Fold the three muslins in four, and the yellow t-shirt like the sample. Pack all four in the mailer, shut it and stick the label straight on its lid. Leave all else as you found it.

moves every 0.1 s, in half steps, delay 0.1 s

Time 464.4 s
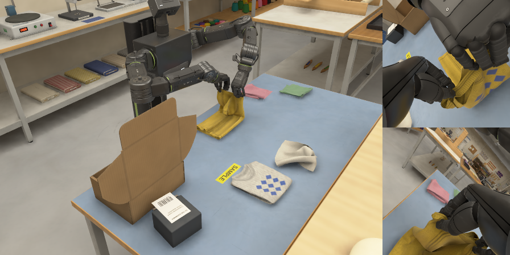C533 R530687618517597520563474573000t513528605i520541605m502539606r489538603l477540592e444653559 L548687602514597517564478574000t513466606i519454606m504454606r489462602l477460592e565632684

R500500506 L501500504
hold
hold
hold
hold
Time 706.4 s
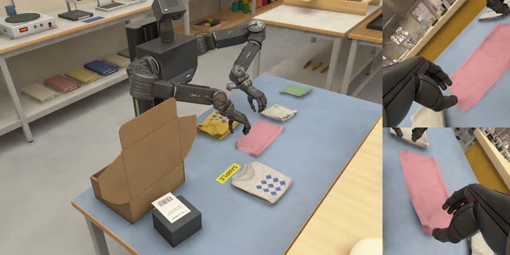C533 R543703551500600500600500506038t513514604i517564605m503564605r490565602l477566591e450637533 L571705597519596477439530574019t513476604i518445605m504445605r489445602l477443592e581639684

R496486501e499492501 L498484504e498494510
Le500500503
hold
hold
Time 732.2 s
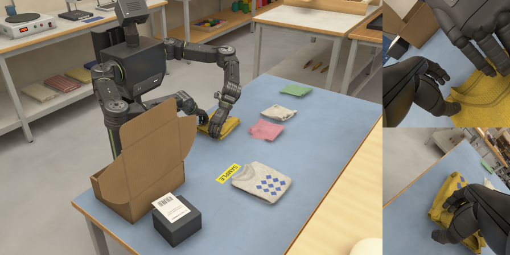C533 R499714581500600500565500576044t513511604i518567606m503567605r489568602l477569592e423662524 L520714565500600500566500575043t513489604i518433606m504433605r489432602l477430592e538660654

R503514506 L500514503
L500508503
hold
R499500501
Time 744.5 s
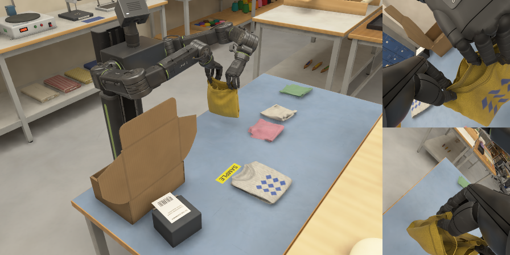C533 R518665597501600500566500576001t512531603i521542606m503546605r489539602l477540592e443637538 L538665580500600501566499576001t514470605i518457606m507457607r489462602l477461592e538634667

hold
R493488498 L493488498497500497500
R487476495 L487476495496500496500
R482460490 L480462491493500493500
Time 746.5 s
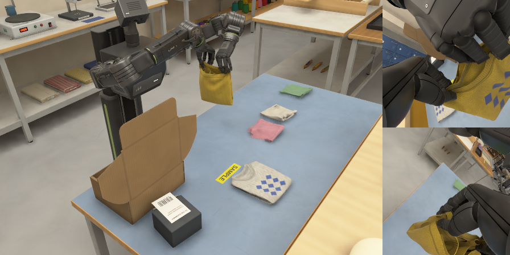C533 R509644591499600500566501575001t512531603i521542606m503546605r489539602l477540592e434624536 L529644574513598488565501576001t514470605i518457606m506457607r489462602l477461592e534622665

B500470500
B499461499
B499453499
B499446500
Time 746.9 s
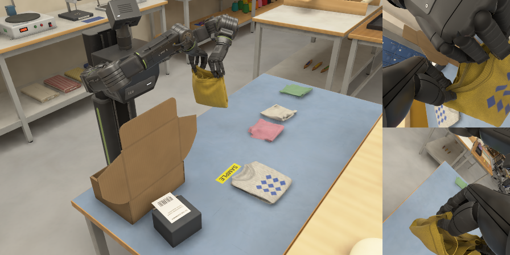C533 R499644579499600500566500575001t512531603i521542606m503546605r489539602l477540592e426624527 L519644562513598488566500575001t514470605i518457606m506457607r489462602l477461592e526622655

B500441500
B500436499
B499433499
B499432499
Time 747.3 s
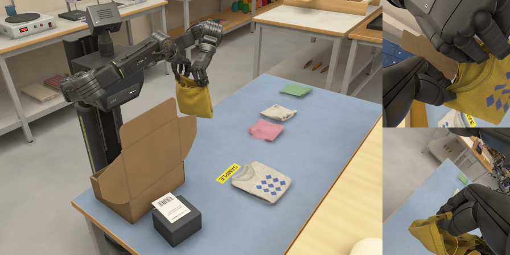C533 R481644559499600500566500575001t512531603i521542606m503546605r489539602l477540592e409624508 L501644542513598488566500575001t514470605i518457606m506457607r489462602l477461592e509622636

B499433499
B499434499
B499437500
B500442500
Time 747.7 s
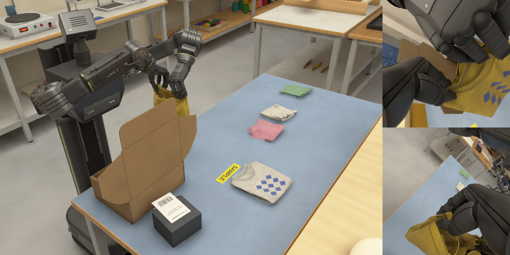C533 R461644537500600500566500575001t512531603i521542606m503546605r489539602l477540592e389624486 L481644520513598488566500575001t514470605i518457606m506457607r489462602l477461592e489622614

B500448499
B499455499
B499463500
B500471500
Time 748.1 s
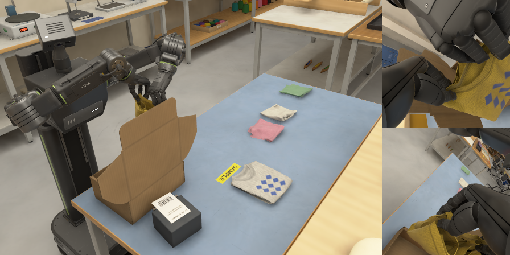C533 R446644520500600500566500575001t512531603i521542606m503546605r489539602l477540592e373624468 L466644503513598489566500575001t514470605i518457606m506457607r489462602l477461592e474622596

B500481500
B500491500
hold
hold
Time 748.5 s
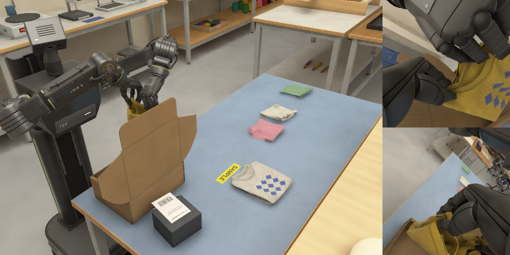C533 R441644514500600500566500575001t512531603i521542606m503546605r489539602l477540592e368624462 L461644498513598489566500575001t514470605i518457606m506457607r489462602l477461592e468622590

hold
hold
hold
hold
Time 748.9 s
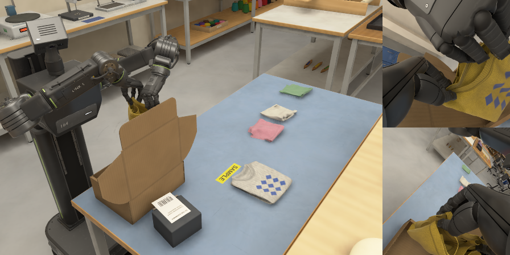C533 R442644515499600500566500575001t512531603i521542606m503546605r489539602l477540592e368624462 L462644499513598488566500575001t514470605i518457606m506457607r489462602l477461592e468622590

hold
hold
hold
hold
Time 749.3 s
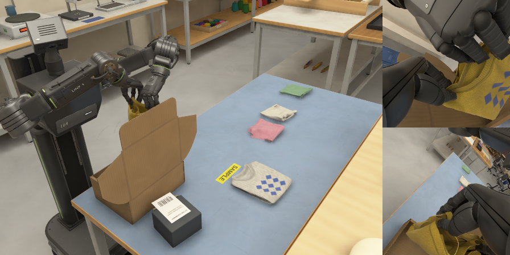C533 R442644515500600500566500575001t512531603i521542606m503546605r489539602l477540592e368624462 L462644499513598488566500575001t514470605i518457606m506457607r489462602l477461592e468622590

hold
hold
hold
hold
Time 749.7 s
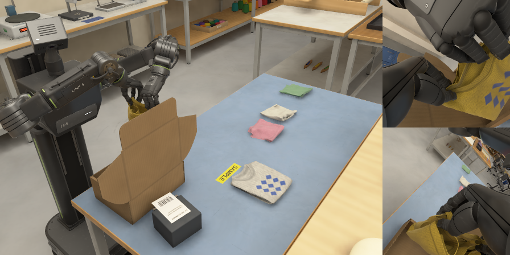C533 R442644515500600500566500575001t512531603i521542606m503546605r489539602l477540592e368624462 L462644498513598488566500575001t514470605i518457606m506457607r489462602l477461592e468622590

hold
hold
hold
hold
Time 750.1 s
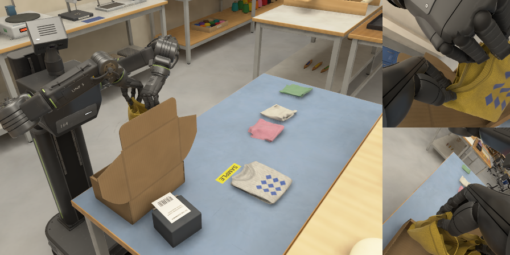C533 R442644515500600500566500575001t512531603i521542606m503546605r489539602l477540592e368624462 L462644498513598488566500575001t514470605i518457606m506457607r489462602l477461592e468622590

hold
hold
hold
hold
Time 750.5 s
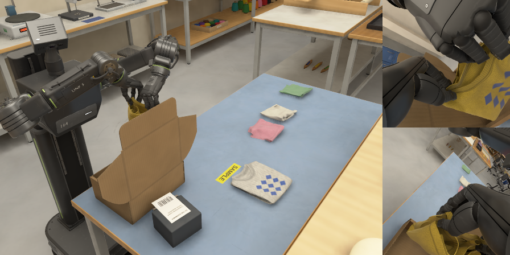C533 R442644515500600500566500575001t512531603i521542606m503546605r489539602l477540592e368624462 L462644498513598488566500575001t514470605i518457606m506457607r489462602l477461592e468622590

hold
hold
hold
hold
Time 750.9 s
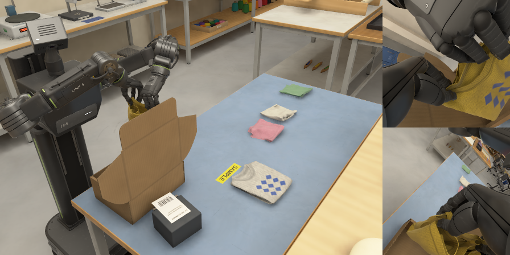C533 R442644515500600500566500575001t512531603i521542606m503546605r489539602l477540592e368624462 L462644498513598488566500575001t514470605i518457606m506457607r489462602l477461592e468622590

hold
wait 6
R500506497 L496506493
R503514494 L493514484
R507526490 L490526474
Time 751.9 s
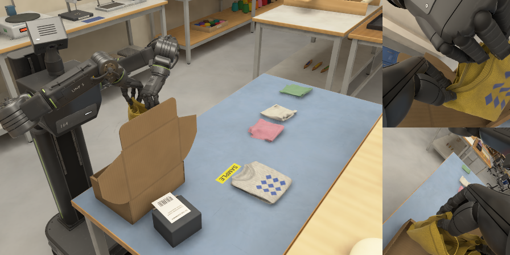C533 R442644515500600500566500575001t512531603i521542606m503546605r489539602l477540592e368624462 L462644498513598488566500575001t514470605i518457606m506457607r489462602l477461592e468622589

R509536489 L490536471
R507548490 L490548474
R507556493 L492558480
R503564497499498499500 L495566489e509526497
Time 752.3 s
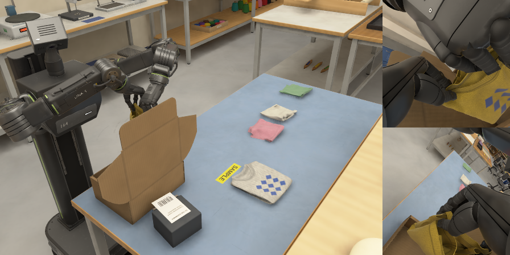C533 R444650513499600500566500575001t512531603i521542606m503546605r489539602l477540592e368628460 L461650493513598488566500575001t514470605i518457606m506457607r489462602l477461592e468625586

R501568499497498500500 L497568497499498501500e511526503
R499568501 L499568501497498503500e512530507
R499568501497500503500 L499566501e512534507
R499568501 L499568501497500503500e511536506
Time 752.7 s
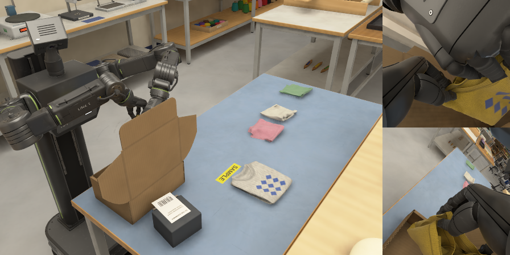C533 R445663513499600499565501576001t512531603i521542606m503546605r489539602l477540592e368633458 L460663492512598488565501576001t514470605i518457606m506457607r489462602l477461592e470629586

R497568500497500503500e502524496 L497566500497500503500e511536503
R490564493496500504500 L495564494496500504500e508534500
R481558482494500505500 L489560488494500505500
R474552472491500505500 L485552481491500505500
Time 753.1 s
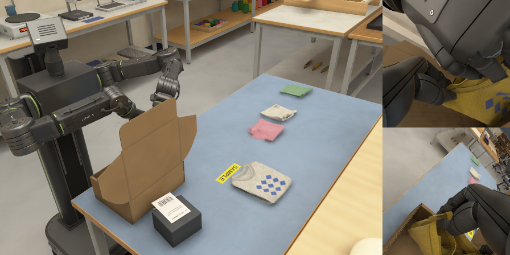C533 R445675512497600497565504576001t512531603i521542606m503546605r489539602l477540592e369638457 L460675491510598486565504576001t514470605i518457606m506457607r489462602l477461592e472636587

R467548465491500505500 L480548475491500505500
R464544462493500507500 L473544471491500505500
R462542462493500507500 L470542468493500507500
R462540459493500507500 L469540466493500507500
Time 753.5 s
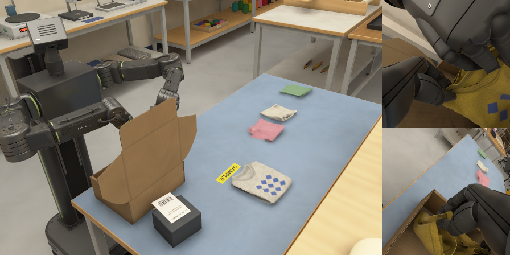C533 R439685506494600492565510575001t512531603i521542606m503546605r489539602l477540592e364641454 L457684487507598481565510575001t514470605i518457606m506457607r489462602l477461592e473641585

R462538459494500505500 L469540466494500505500
R463540461493500507500e469510485 L467540465493500504500e494524467
R463540461493500507500 L467540465491500505500e494528470
R464542462490500507500 L469542466490500507500e494532473
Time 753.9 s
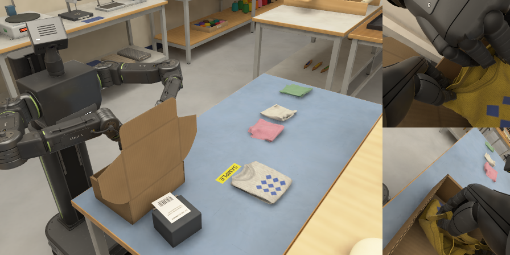C533 R433692499490599489565515575001t512531603i521542605m503546605r489539602l477540592e358644451 L452692480503597478565515575001t514470605i518457606m506457607r489462602l477461592e472646580

R464542462490500507500 L468544469490500507500
R466544464491500508500 L468544469490500507500
R466544464491500508500 L470546468491500508500
R468544469491500508500 L473544471491500508500
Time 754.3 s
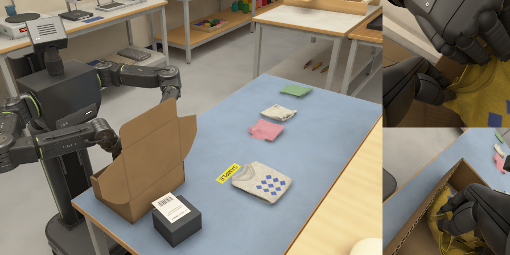C533 R426700491486598483564522573000t512531603i521542605m503546605r489539602l477540592e353646448 L446700474499596472564522574001t513470605i518457606m506457607r489462602l477461592e471652575

R473540471491500508500 L475540474491500508500
R478534479493500507500 L479532481491500505500
R482526484494500505500 L485526487493500504500
R489514491 L490516493
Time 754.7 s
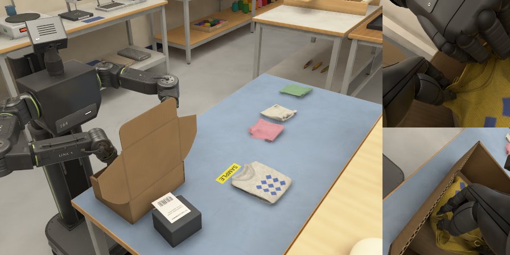C533 R421708485481596479563529572000t511531603i521542605m503546605r489539602l477540592e350649447 L441708468494594468563529572001t513470605i518457606m506457607r489462602l477461592e469660571

hold
R499500501497500500500
hold
hold
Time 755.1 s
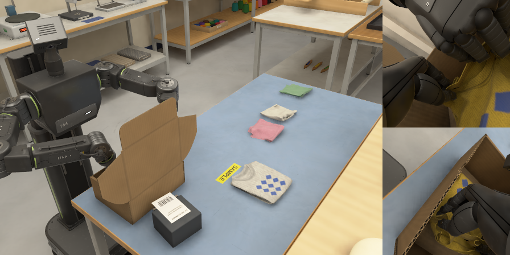C533 R420710484480595477563531572000t511531603i521542605m503546605r489539602l477540592e349649447 L440710467493594466563531572001t513470605i518457606m506457607r489462602l477461592e468662570

hold
hold
R497502500 L497500500
R496504498499500501500 L496504498
R494508497496500504500 L494508497
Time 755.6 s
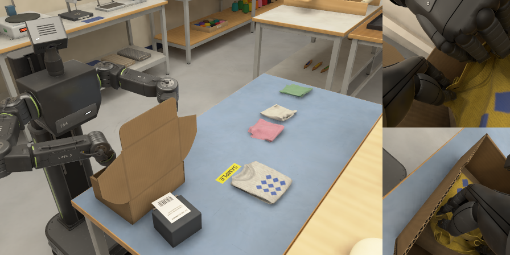C533 R420710484480595476563531572000t511531603i521542605m503546605r489539602l477540592e349649447 L440710467493594466563531572001t513470605i518457606m506457607r489462602l477461592e468662570

R494510497494500505500 L493510496
R494512497494500505500 L493512496499498501500
R494510497496500504500 L493512496
R494508497496500504500 L493510496
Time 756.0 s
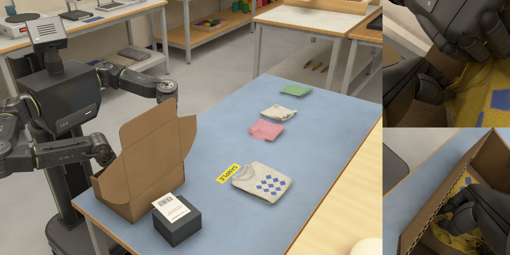C533 R419712483477594474561535571000t511531603i520542605m503546605r489539602l477540592e350650447 L439712466493594466562531572001t513470605i518457606m506457607r489462602l477461592e468664569

R494506497 L494508497e496500490
R496504498497500503500e504496502 L496504498e497498494
hold
hold
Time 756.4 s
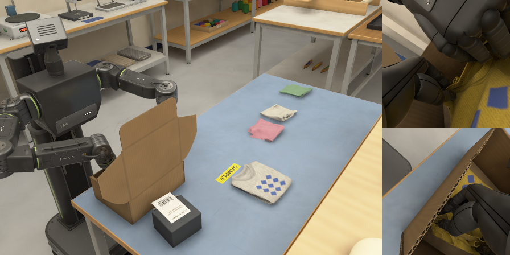C533 R418713482475593472561538570000t511531603i520542605m503546605r489539602l477540592e350650447 L438714465493594465562531572001t513470605i518457606m506457607r489462602l477461592e467664568

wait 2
Rt504521491 Lt502473488i498516493r500499500l500499500
R499498501t503513495i497495497m500499499r500506501l498506501 L497498503t501482493i499507497m498504496r500494501l498494501
R497498500t502498500i497508500m500508500r500512501l498514501 L496498501t500500498i500492500m498492498r500484501l498485501
Rt501489501i498516500m500513500r499516500l499521500 Lt500511500i500486500m498486499r500482500l500482500
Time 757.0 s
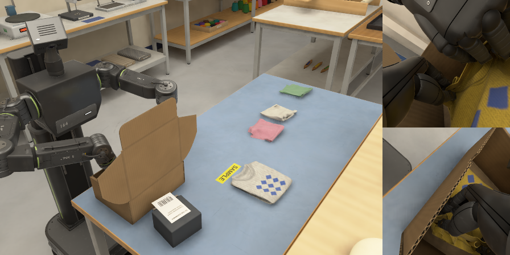C533 R418713482475593472561538570001t511531603i520542605m503547605r489540602l476541592e350649447 L438714465493594465562531572001t513469605i517456606m505456607r489460602l476459592e467664568

R497498500t502486501i499517499m500512500r500515500l501514499 L497498500t499514500i500483500m499487499r500488499
R497498500497500500500i499512500l501506499 Li500490499m499490500r501492499l501493499
R497498500t500495500i500504500m500502500r501506500l501503499 Lt500505500i500497499m500496500l501495499
R497498500t500499500 L497498503501502499500t500501500
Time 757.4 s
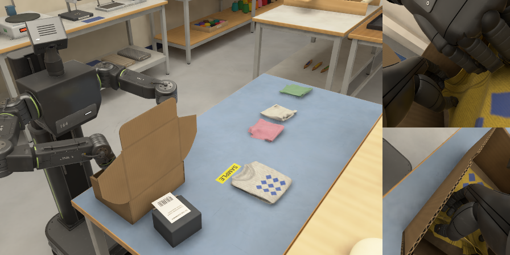C533 R418713482475592471561538570027t513520604i518560605m503560605r489558603l476559592e350649447 L438713465493594465562531572027t512480605i518440606m503442605r489443602l476441592e467664567

R497498500 L496498501l501498500
Lr500499500
hold
R499498501
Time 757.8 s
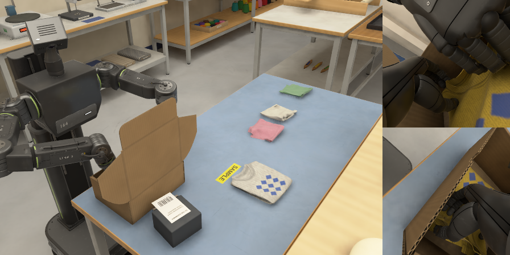C533 R418713481475592471561539569029t513519604i518560605m503560605r490561602l476561592e350649447 L438713465493594466563530572029t512482605i518440605m504440605r490440602l477438592e467664567

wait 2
R499488501 L499488501
R497476500501500499500 L500476500497500500500
R497462500503500497500 L500462500
R497454500504500499500 L500452503
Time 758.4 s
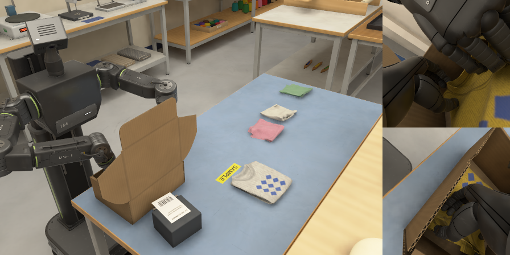C533 R418711481475592471561538570029t513519604i518560605m503560605r490561602l476561592e349648447 L438712465493594466563531572029t512482605i518440605m504440605r490440602l477438592e467663567

R501446501507500496500 L498444504503498497500
R503440503509500492500 L500438506507500496500
R504436504512500489500e482482498 L501434507510500496500e499444493
R505436506512500489500e486480500 L501434510511500495500
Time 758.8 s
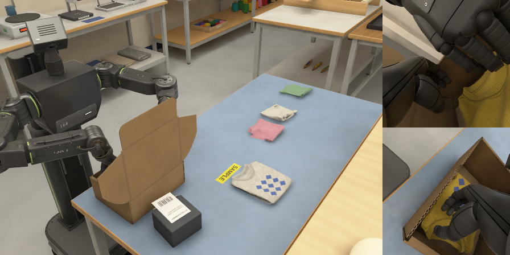C533 R418702481478594475562534571029t513519604i518560605m503560605r490561602l476561592e347646447 L438703465494594467563529572029t512481605i518440605m504440605r490440602l477438592e468657567

R508436509513500491500 L501434513511500495500
R510436510512500492500 L501436513509500495500
R510442510509500492500 L501438513507502496500
R508448509507500493500 L501444513507502496500
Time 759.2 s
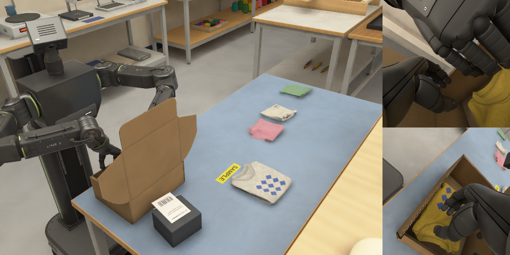C533 R419690482484597482564524573029t513519604i518560605m503560605r490561602l476561592e344642447 L438691467497596473564522574029t512481605i518440605m504440605r490440602l477438592e467646567

R505456509506500495500 L502454511506500497500
R504466507504500496500 L503464509504500499500
R503480506503500497500 L500480506
L498490504501500499500
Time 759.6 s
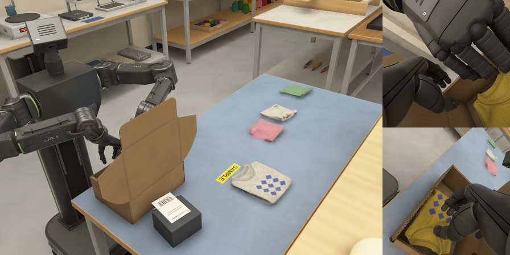C533 R421682484488598486564519574029t513519604i518560605m503560605r490561602l476561592e344640447 L439682468499597477564519574029t512481605i518440605m504440605r490440602l477438592e467641568

hold
R499498501
hold
hold
B500505500
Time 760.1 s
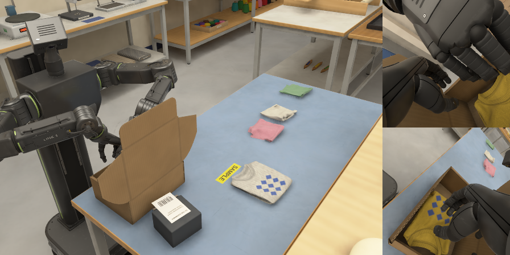C533 R421681484488598486564518574029t513519604i518560605m503560605r490561602l476561592e344640447 L439681469500597477564518574029t512481605i518440605m504440605r490440602l477438592e467640568

B500515500
B500526500
B500535500
B500544501
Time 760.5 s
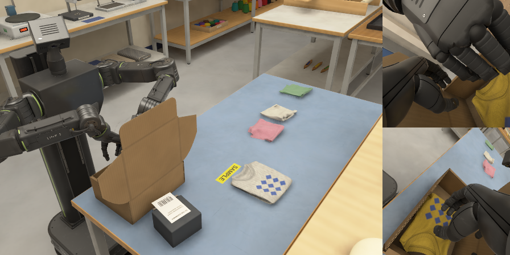C533 R424681488489598487565517574029t513519604i518560605m503560605r490561602l476561592e348640451 L442681472500597478565517574029t512481605i518440605m504440605r490440602l477438592e471641573

B500552501
B500558500
B501562500
B501565501
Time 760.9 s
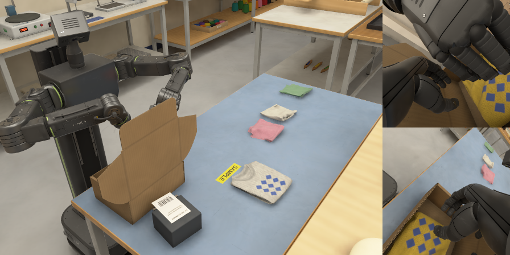C533 R437681502489598487564518574029t513519604i518560605m503560605r490561602l476561592e362640468 L455681487500597477564518575029t512481605i518440605m504440605r490440602l477438592e485641589

B500567501
B500566501
B500564501
B500561501
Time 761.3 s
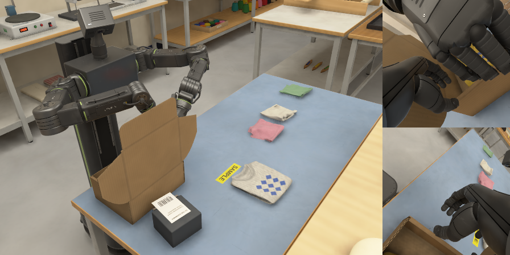C533 R459681527488598486564518575029t513519604i518560605m503560605r490561602l476561592e381640490 L477681512499597477564518575029t512481605i518440605m504440605r490440602l477438592e504640611

B500556500
B500548500
B500540501
B500531501
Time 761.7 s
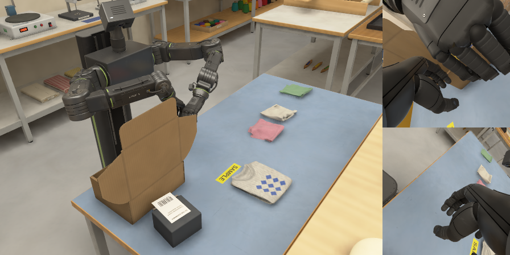C533 R476681546488598486564518575029t513519604i518560605m503560605r490561602l476561592e398640508 L494681531499597477564518575029t512481605i518440605m504440605r490440602l477438592e520641630

B500521500
B500511500
B501506500
B504511500
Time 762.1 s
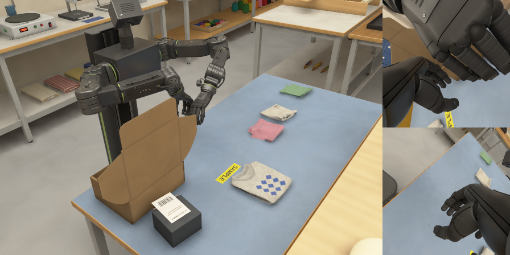C533 R482681554488598486564518575029t513519604i518560605m503560605r490561602l476561592e404640516 L500681539499597477564518575029t512481605i518440605m504440605r490440602l477438592e527640637

B508522500
B511533500
B514543500
B517551500
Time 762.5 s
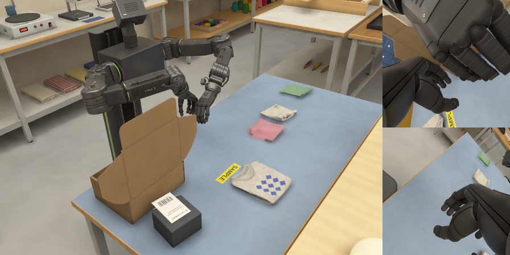C533 R489681557489598487564517575029t513519604i518560605m503560605r490561602l476561592e413640520 L507681542500597478564517575029t512481605i518440605m504440605r490440602l477438592e535641642

B519556500
B520560500
B520561500
B520561500
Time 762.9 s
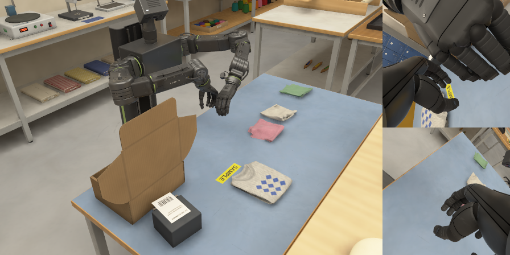C533 R509681569489598486564518575029t513519604i518560605m503560605r490561602l476561592e435640533 L527681554500597477564518575029t512481605i518440605m504440605r490440602l477438592e557641655

B519558500
B518553500
B516546500
B512537500
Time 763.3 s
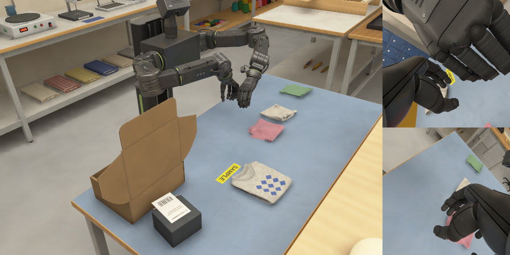C533 R535681585488598486564518575029t513519604i518560605m503560605r490561602l476561592e457640547 L553681570499597477564518575029t512481605i518440605m504440605r490440602l477438592e580640669

B509527500
B505516500
hold
hold
